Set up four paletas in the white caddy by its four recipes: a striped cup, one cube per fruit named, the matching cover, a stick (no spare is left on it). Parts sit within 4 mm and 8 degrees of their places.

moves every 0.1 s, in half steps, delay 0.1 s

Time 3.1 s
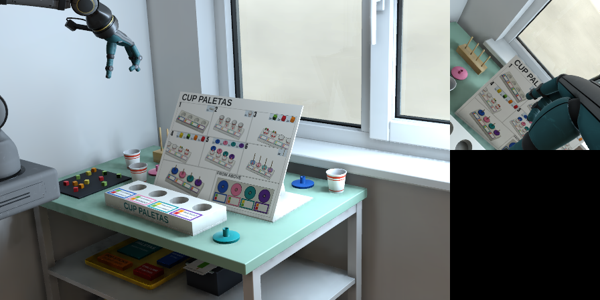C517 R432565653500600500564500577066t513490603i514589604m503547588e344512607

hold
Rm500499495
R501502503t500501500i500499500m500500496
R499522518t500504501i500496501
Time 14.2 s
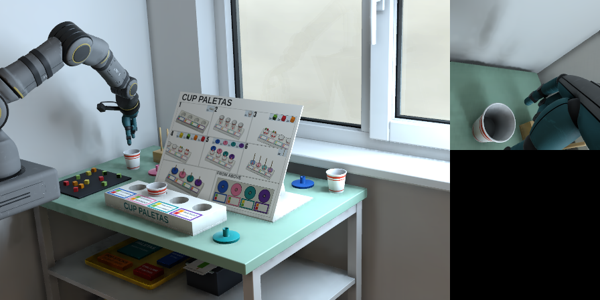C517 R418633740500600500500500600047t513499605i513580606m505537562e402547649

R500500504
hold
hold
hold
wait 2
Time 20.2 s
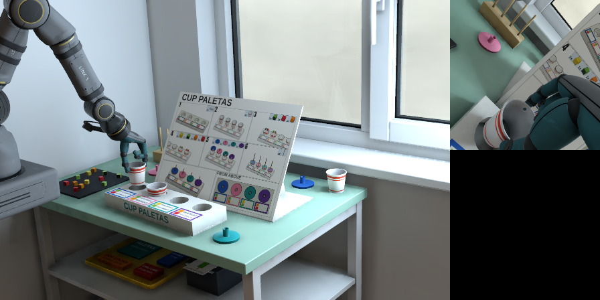C517 R431634670500600500568500573030t513510605i512569606m505537559e388520618

R500542500
R500548500e541530509
R501546498
R500536500
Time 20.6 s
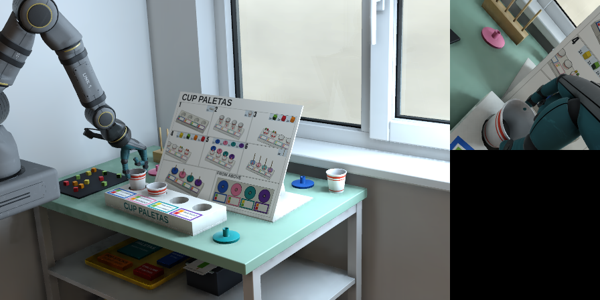C517 R431640670500600500568500573030t513511605i512569606m505537559e393524620

R500522500
hold
R500502500t499502500
Ri500497500
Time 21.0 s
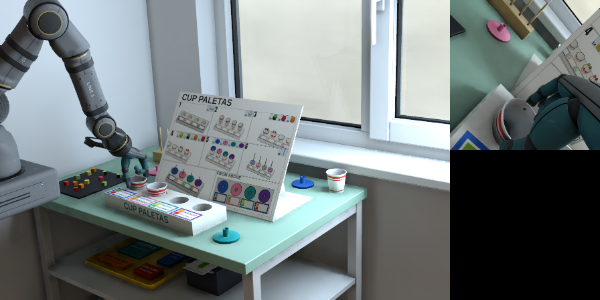C517 R431645670500600500568500573029t513511605i512569606m505537559e397527621

Ri501497500
Ri501498500
Rt500501500i500499500
Rt500499500i499501500
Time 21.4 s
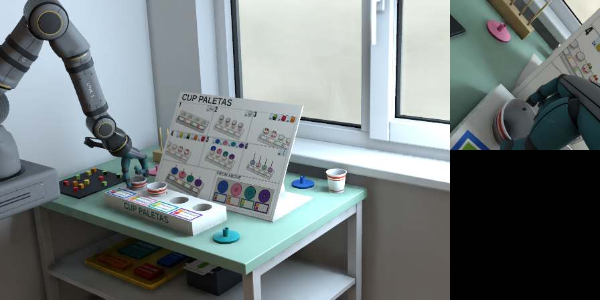C517 R431645670500600500568500573029t512511605i513569606m505537559e397527620

Ri499502500
Rt501498500i500503500
Rt500497500i500503500
Rt500493500i500506500
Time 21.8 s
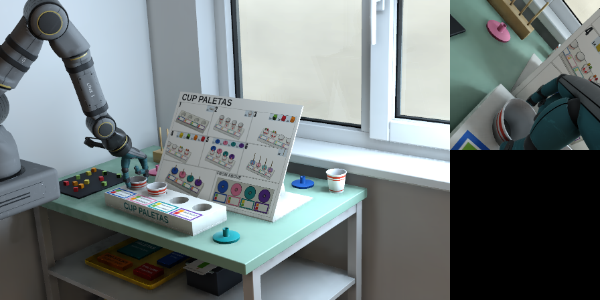C517 R431645670500600500568500573031t512510605i512571606m505537559e397527620

Rt500493500m500500502
hold
Rt501497500m500500502
hold
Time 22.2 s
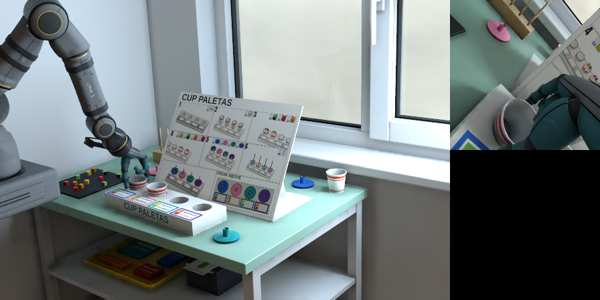C517 R431645670500600500568500573041t512503605i512576606m505537561e397527620

Rm500500501
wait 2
R502478501
R503452499
R507422497
R509404494
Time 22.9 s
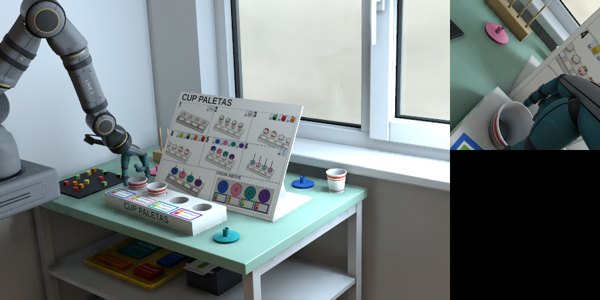C517 R431641670500600500568500573043t513501605i512576606m505537562e395525620

R510392492
R511388490
R512388491
R512392491
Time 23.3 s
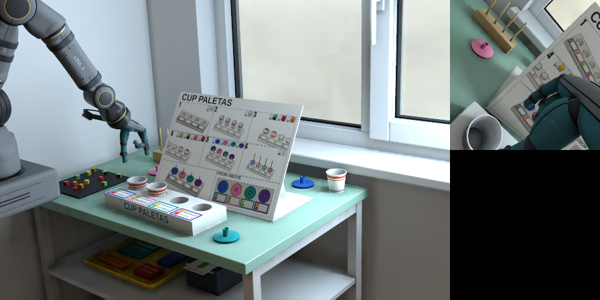C517 R432623669500600500568499573043t513501605i512577606m505537562e381516612

R511404493
R509424494
R507452497
R503476499
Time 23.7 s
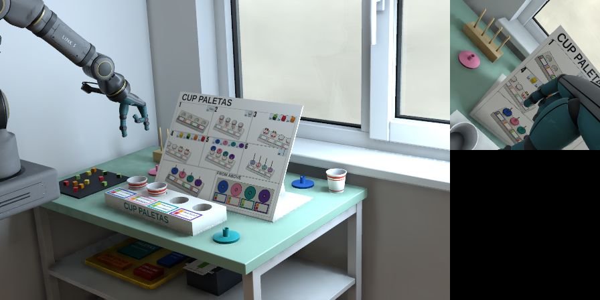C517 R434606667500600500568500573043t513501605i512577606m505537562e370514604

R502492501
hold
hold
R502502501
R502512501e498510508
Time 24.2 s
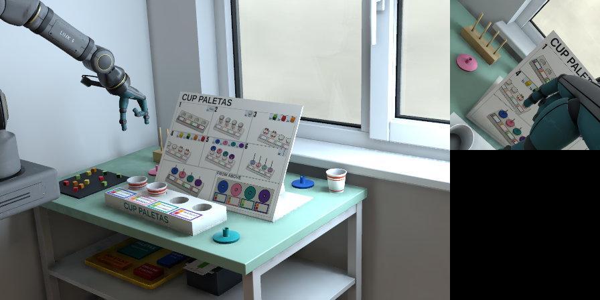C517 R434603667500600500568500573043t513501605i512577606m505537562e369514602

R502526501e496526507
R502544501e498542503
R502556501e503550502
R502562501e507552504
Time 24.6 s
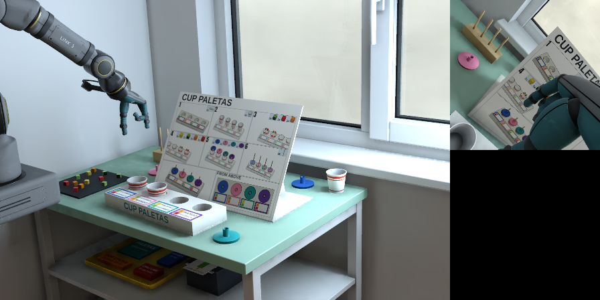C517 R434607667500600500568500573043t513501605i512577606m505537562e369517603

R500560500e505552503
R500554500e502550501
R502550501e502550501
R502548501e500550500
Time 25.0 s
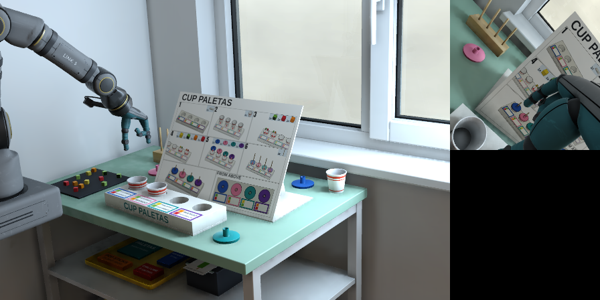C517 R434618667500600500568500573043t513501605i512577606m505537562e370527604

R502548501e500550500
R500548500e498550499
R500548500e500550500
R502550501e500550500
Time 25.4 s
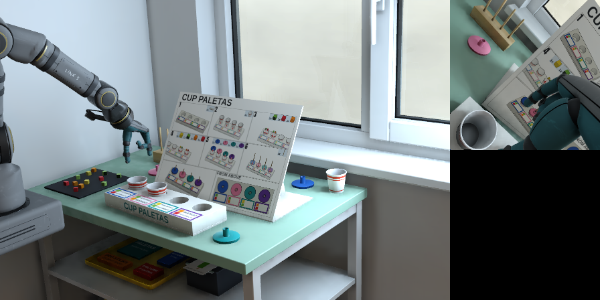C517 R434627667500600500568500573043t513501605i512577606m505537562e370535604

R502544501e497550498
R502532501e493546496
hold
hold
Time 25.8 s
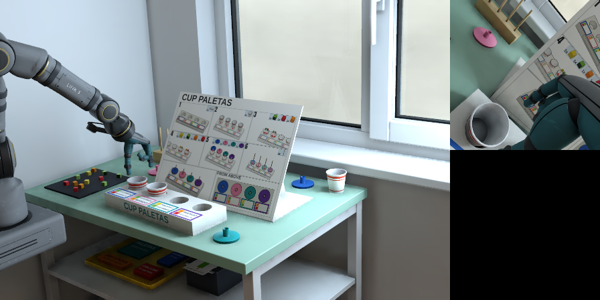C517 R434634667500600500568500573043t513501605i512577606m505537562e369544604

hold
hold
hold
R500470500
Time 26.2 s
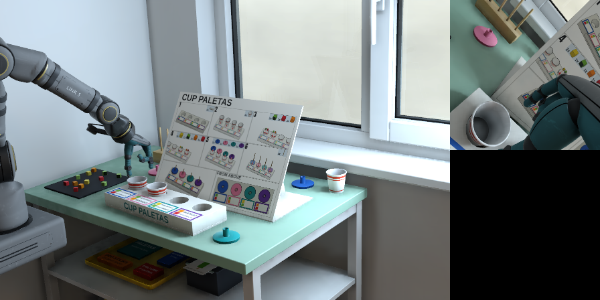C517 R435635667500600500568500573043t513501605i512577606m505537562e369546603

R500438500
R503404499
R502390501
R502382501
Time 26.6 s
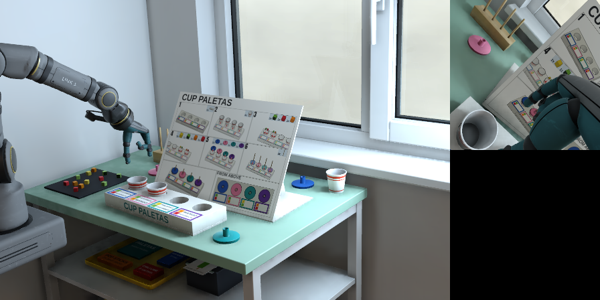C517 R435623667500600500568500573043t513501605i512577606m505537562e365545600

R500386500e492510460
R500406500e500510469
R500430500
R502460501
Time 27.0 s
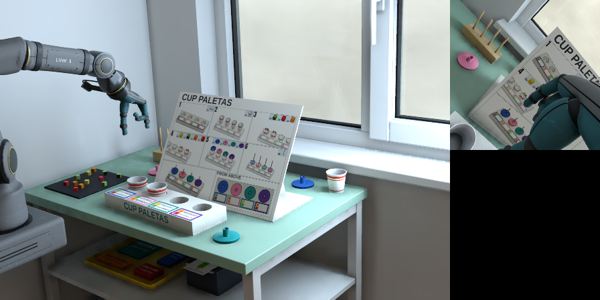C517 R434605667500600500568500573043t513501605i512577606m505537562e362547593

hold
hold
hold
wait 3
R501506503500502504500
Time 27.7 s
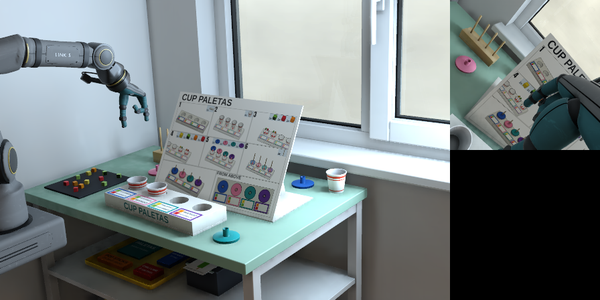C517 R435601667500600500568500573043t513501605i512577606m505537562e362547592

R499514506501504510500
R497524510501508517500
R493532515502510524500
R491538518503516530500
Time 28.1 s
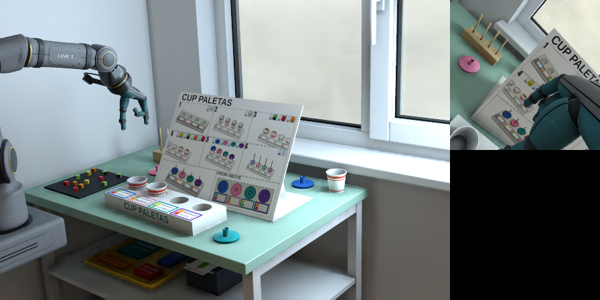C517 R434604668493600501570504571043t513501605i512577606m505537562e363547594

R489540522503520534500e521494539
R490540524503526537500
R491536527505530538500
R492528528506534536500
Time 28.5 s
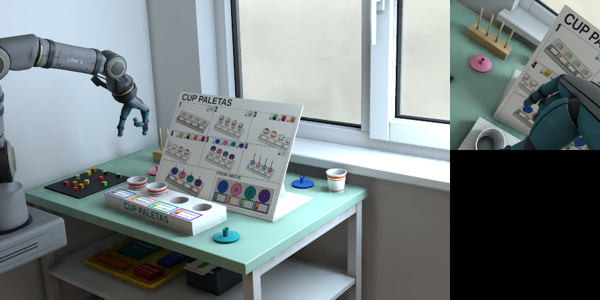C517 R431611672472596505576519562043t513501605i512577606m505537562e367546601

R494516529506534532500e497492563
R497502528506532525500e487492564
R501492526505526515500e475494560
R504486516502516504500e470496550
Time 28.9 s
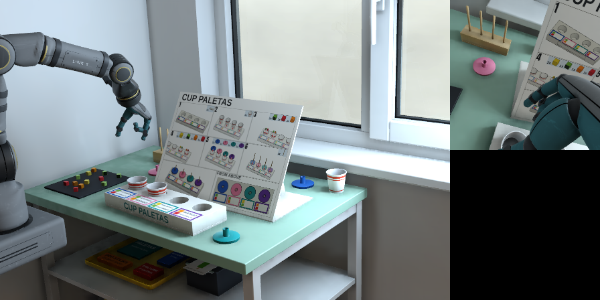C517 R429613678457589515582532546043t513501605i512577606m505537562e367544612

R506486506498502492500e466496538
R507488492494490480500e463496527
R509490482491480473500e465496516
R509488477490476470500e466498505
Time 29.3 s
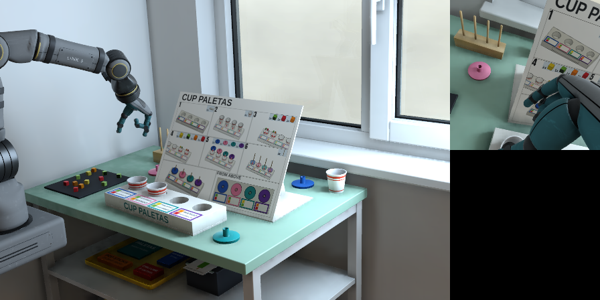C517 R430611678462592514585528545043t513501605i512577606m505537562e361544619

R510482476490474470500e467498496
R508478475490474470500e468500490
R507474476493474473500e472500485
R507474476495476474500e474500482
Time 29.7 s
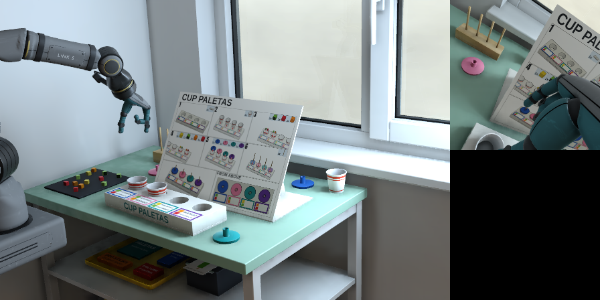C517 R432608674479598504580515557043t513501605i512577606m505537562e355543619

R508474479497478477500e477500479
R507476481498482480500e483500478
R506478483499484483500e486500477
R505482484499486486500e489500479
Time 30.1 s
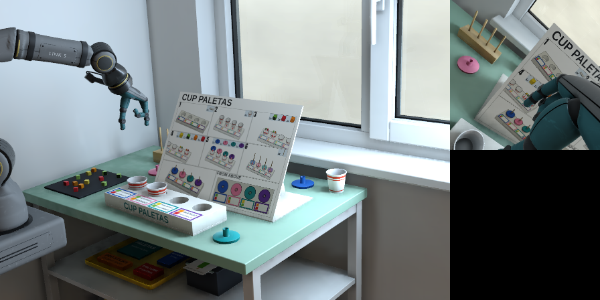C517 R434604670492600500574505567043t513501605i512577606m505537562e351543616

R506486487500488488500e493500481
R503490490500490493500e495500485
R503494495500494496500e497500489
R502496497499496497500
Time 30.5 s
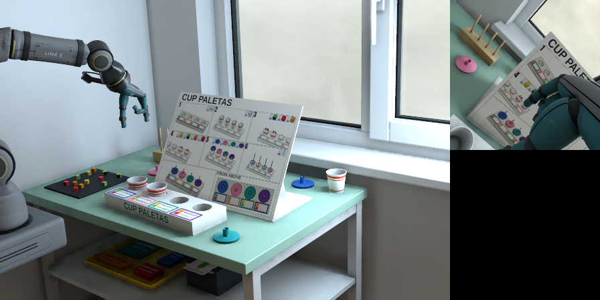C517 R434601668499600500569501572043t513501605i512577606m505537562e350543613

hold
hold
hold
R501516529495498492500t500498500i501503500
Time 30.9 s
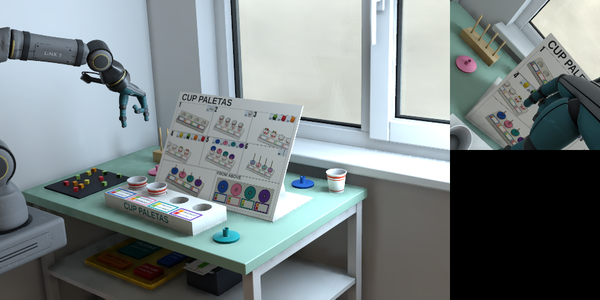C517 R434601667500600500568500573043t513501605i512577606m505537562e349543612

R500532561490496485500
R501550592485494479500t500498500i500502500
R500558608481494474500
R507558616480492471500
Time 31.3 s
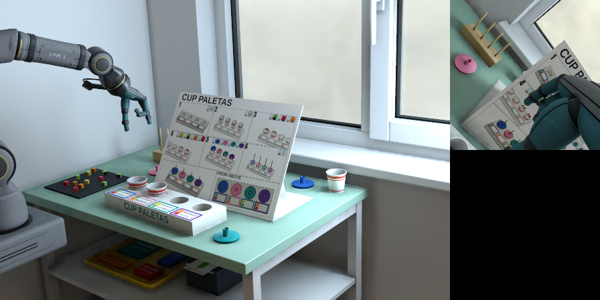C517 R435605675507600495567499575046t513499605i513579606m505537562e352543614

R515554621481490470500
R531546622483490471500
R545540619483490471500
R562530615481492470500
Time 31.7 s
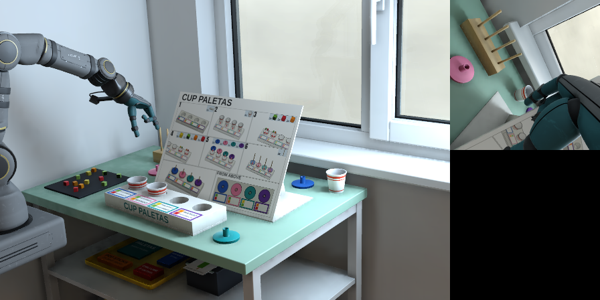C517 R439616698526595482562498579046t513499605i512579606m505537562e365545624

R574522606481492470500
R589516596481492470500
R598514585479492469500
R606518572479492469500
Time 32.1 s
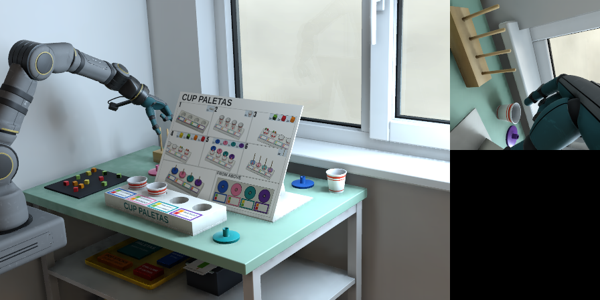C517 R452620717543586473557497582046t513499605i512579606m505537562e380554640

R611528560479490469500
R616542540479490469500
R615554523479490469500
R609562505481492470500
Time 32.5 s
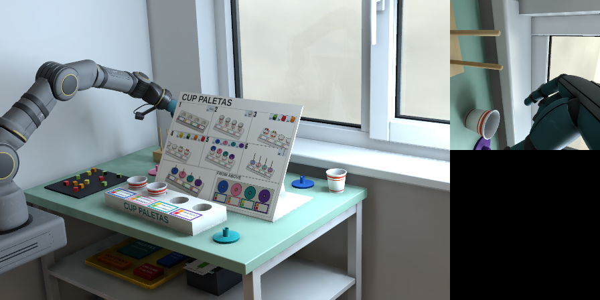C517 R472625727559573465552499585046t513499605i512579606m505537562e390570654

R603564492483492471500
R588560486485492475500
R570548484487494478500
R542530488492496486500
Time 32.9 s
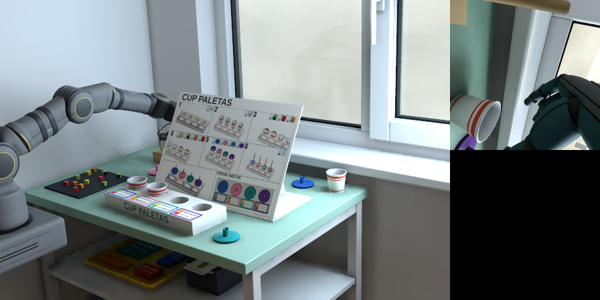C517 R487635726570560461549500587046t513499605i512579606m505537562e396587660

R520512494
hold
hold
hold
hold
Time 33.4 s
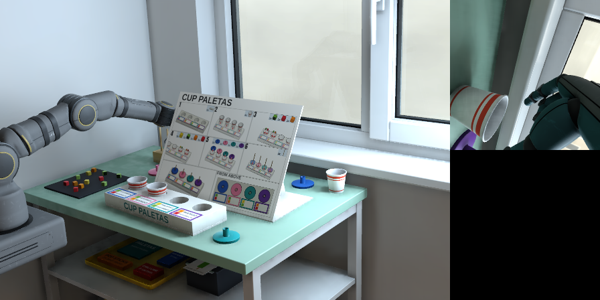C517 R493638725574554461547500588046t513499605i512579606m505537562e398592661

hold
R501498498
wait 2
R499518495
R497536493
R499546495
R499540497
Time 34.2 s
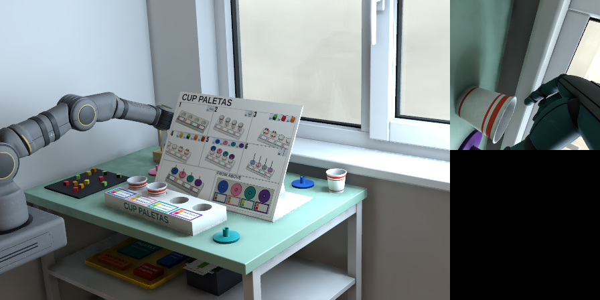C517 R493641724574554461547500588046t513499605i512579606m505537562e397592662

R501524498
hold
hold
hold
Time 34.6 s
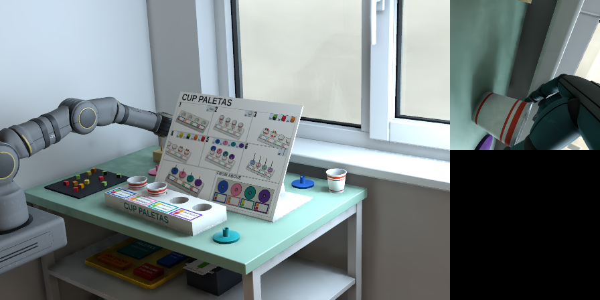C517 R493646724574554461547500588046t513499605i512579606m505537562e397595662

Rt500502500i500499500
Rt500508500i500493500
Rt500511500i500490500
Rt500510500i500490500
Rt500501500i501500500m500500499
Rt500497500i500501500m500500501
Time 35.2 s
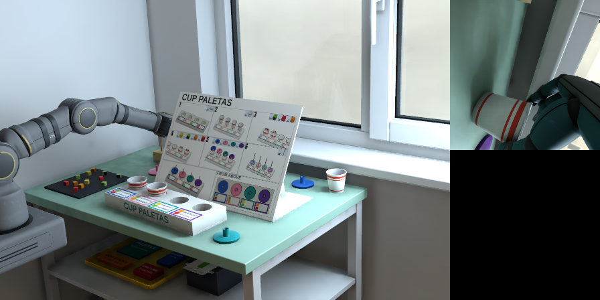C517 R493646724574554461547500588032t513509605i512570606m505537562e397595662

Rt500499500i500498500m500500499
Rt500501500
Rm500500498
Rt500504500i500498500m500500501
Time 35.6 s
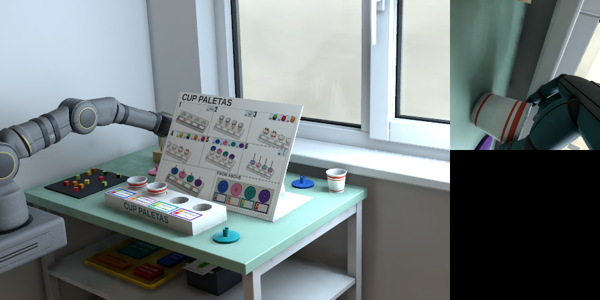C517 R493646724574554461547500588033t513507605i513569606m505537561e397595662

Rt500502500m500500501
Rm500500499
Ri500498500
hold
Rt500502500i500497500m500500499
hold
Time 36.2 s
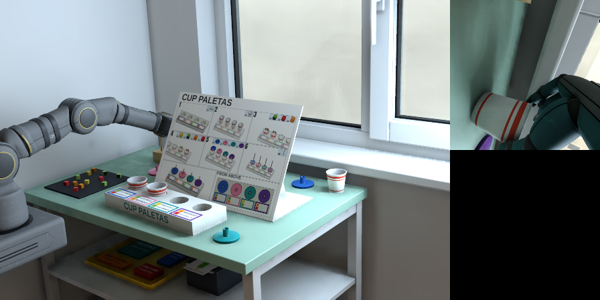C517 R493646724574554461547500588032t513508605i513568606m505537560e397595662

hold
R497466501499502502500
R491432504499504502500
R469402512500508500500
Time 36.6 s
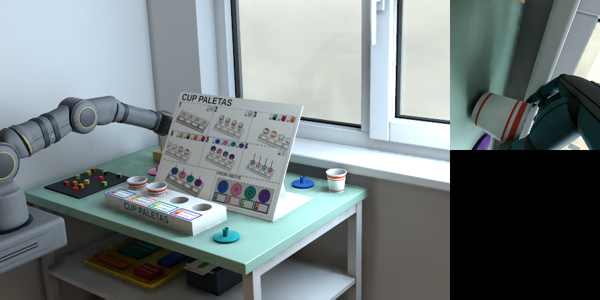C517 R492645724574555460547500588031t513508605i513568606m505537560e397594662

R445398521500510500500
R418410532500512500500
R398430537498512499500
R382450529498512499500t500503500
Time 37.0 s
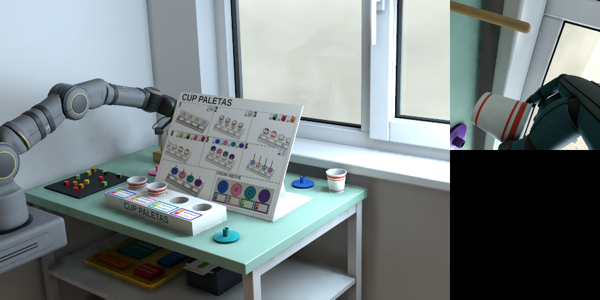C517 R482627728571555456553500585031t513508605i513568606m505537560e393585662

R374464515500512500500e442438500
R377472484500512500500e441422481
R383480455499512502500e442414465
R394486424499514502500e444410450
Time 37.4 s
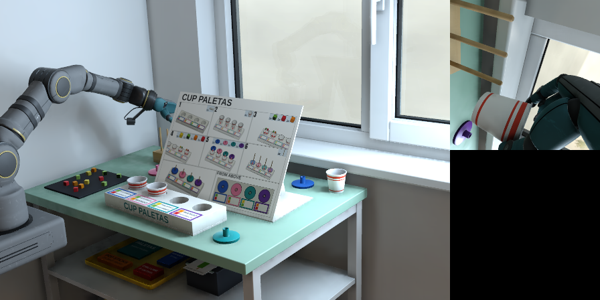C517 R460620729568554451558500581031t513509605i513568606m505537560e382574663

R406492404499514502500
R419496390500514500500
R430498385500514500500
R444500377499514502500
